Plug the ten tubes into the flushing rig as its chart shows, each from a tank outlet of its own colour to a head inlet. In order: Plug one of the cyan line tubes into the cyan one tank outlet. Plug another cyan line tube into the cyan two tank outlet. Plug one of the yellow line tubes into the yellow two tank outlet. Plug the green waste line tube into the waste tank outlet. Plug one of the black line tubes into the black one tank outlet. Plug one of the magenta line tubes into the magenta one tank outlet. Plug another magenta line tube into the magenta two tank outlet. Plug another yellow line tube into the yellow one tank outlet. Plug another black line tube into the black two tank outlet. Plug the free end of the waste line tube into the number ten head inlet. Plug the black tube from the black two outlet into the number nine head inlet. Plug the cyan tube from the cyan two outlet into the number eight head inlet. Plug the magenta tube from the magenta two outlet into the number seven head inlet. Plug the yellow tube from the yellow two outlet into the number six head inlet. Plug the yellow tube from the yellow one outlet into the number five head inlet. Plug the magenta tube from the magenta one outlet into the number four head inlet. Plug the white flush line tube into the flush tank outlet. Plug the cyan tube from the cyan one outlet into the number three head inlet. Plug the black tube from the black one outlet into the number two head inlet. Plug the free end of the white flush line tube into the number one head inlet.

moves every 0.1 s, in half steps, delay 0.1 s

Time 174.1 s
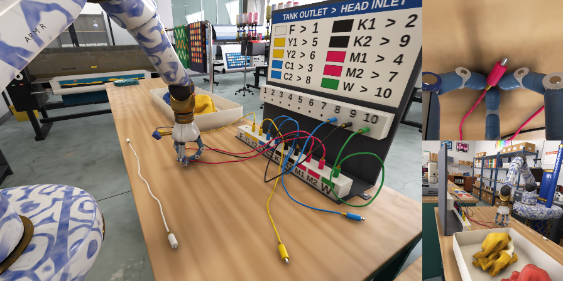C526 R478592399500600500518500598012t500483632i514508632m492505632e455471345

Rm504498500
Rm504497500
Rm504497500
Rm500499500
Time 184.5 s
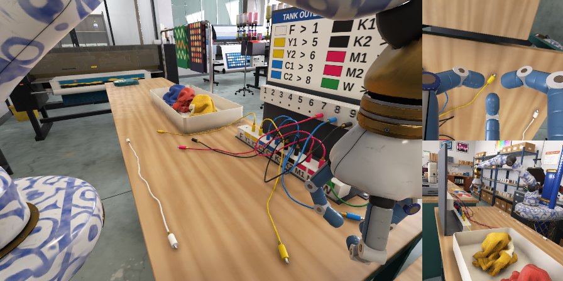C526 R544556297500600500401500489023t500480633i517510632m483510633e471472324

B501549500
B501545500
B501538500
B501527500
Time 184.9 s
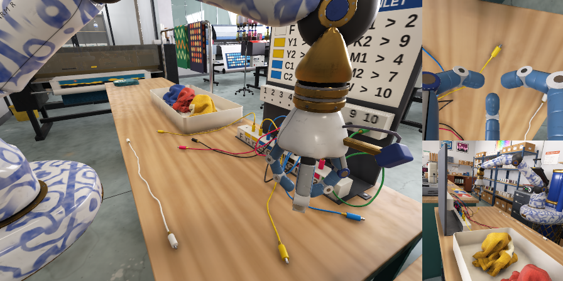C526 R534556315500600500401500489023t500480633i517510632m483510633e462472342

B501515500
hold
hold
hold
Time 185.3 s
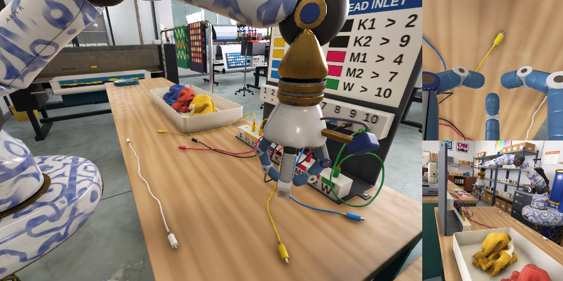C526 R532556320500600500401500489023t500480633i517510632m483510633e458472349

hold
R500526498
R501554494500502500500
R501578492
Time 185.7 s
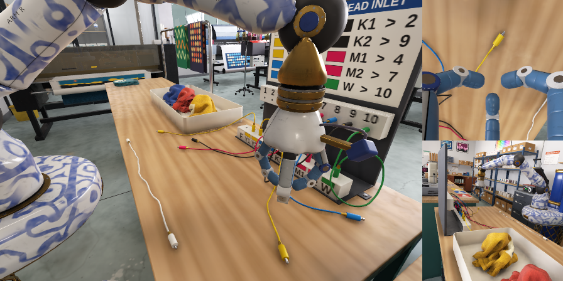C526 R532560319500600500401500489023t500480633i517510632m483510633e459473349

R499590490500502500500
R499574492500502500500
R501550494
R498524498
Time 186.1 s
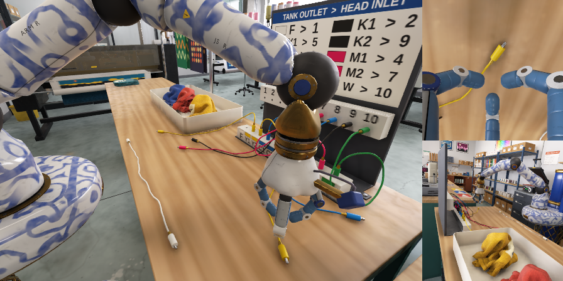C526 R532576317499600500400499491023t500480633i517510632m483510633e464479349

R498508500
hold
hold
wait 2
R500522498500506500500
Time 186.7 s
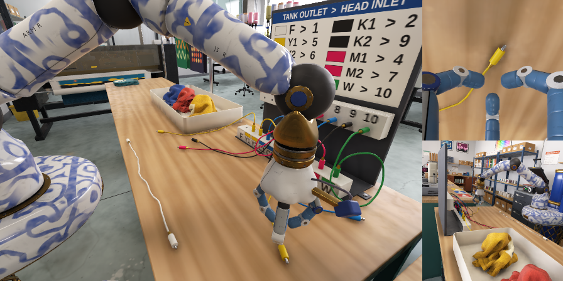C526 R532578317500600500400500491023t500480633i517510632m483510633e464481348

R500546498500512500500
R500556498500510500500
R498550498500506500500
R498536498
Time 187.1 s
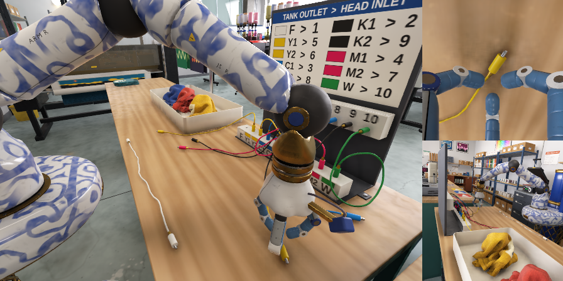C526 R532586317500600500400500497023t500480633i517510632m483510633e467485349

R500524500
R500512502
hold
Rt500499500
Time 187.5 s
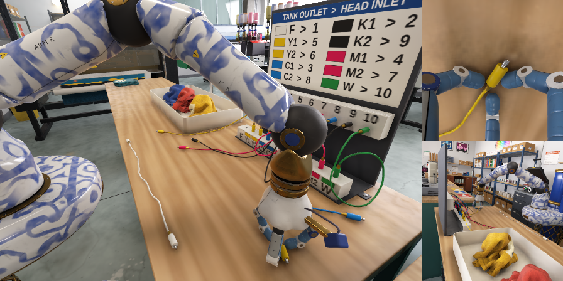C526 R532592317500600500400500498023t500481632i517510632m483510632e468488348

hold
Rt500502500i498499500m502499500
Rt500504501i496498501m504498501
hold
R500502500t500504500i496498500m504498500
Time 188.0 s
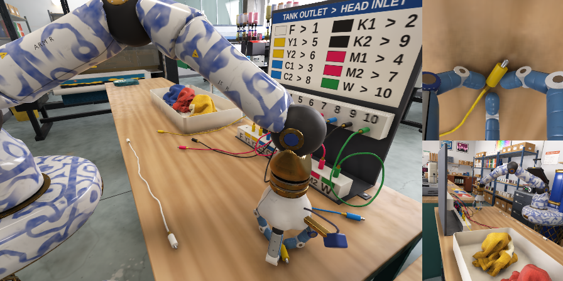C526 R532592317500600500400500498019t500482632i516509632m485508632e468488348

Rt500499500i501500500m505498500
Ri501500500m504498500
Rm504498500
Rm504498500
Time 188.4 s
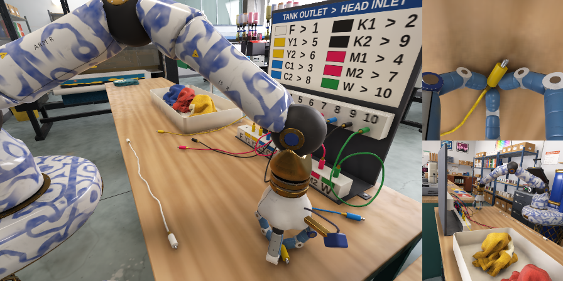C526 R532592317500600500400500498014t500483632i514508632m490506632e468488348

Rm504498500
Rm504498500
Rt500501500i499499500m500499500
Rt500504499i496498498m503498498
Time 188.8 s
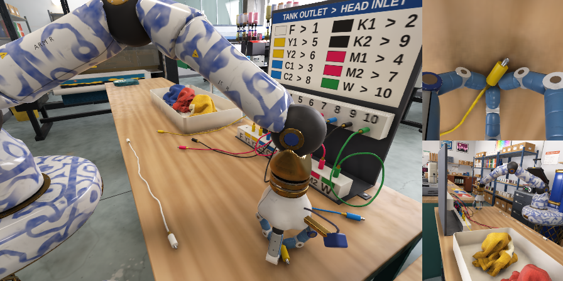C526 R532592317500600500400500498011t500483632i514508632m494504632e468488348

Rt500506497i493496496m505497495
Rt500506497i493496496m506496495
Rt500506497i494496496m506496495
hold
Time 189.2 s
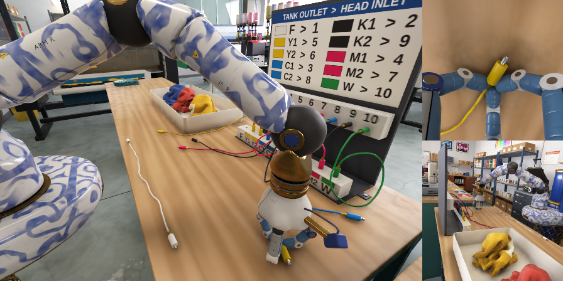C526 R532592317500600500400500498005t500486631i510507630m496504631e468488348

Rt500504499i498498499m503497498
hold
hold
R500470502t500505498i496497498m505495496
